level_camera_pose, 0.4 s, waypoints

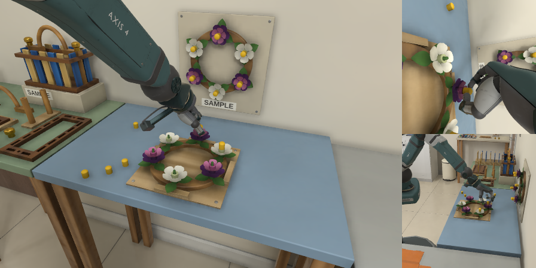R 8 347 588, 55 83 9, -17 0 99, 7, tips 17 31 106, 18 61 108, 6 44 64. Base. Camera 407, 1 52 85, 100 -2 0
R502587397555583509483500599007t500500500i500500500m500500500 B500500500

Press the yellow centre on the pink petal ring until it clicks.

R502585397548588504491500600007i499501500m500499507
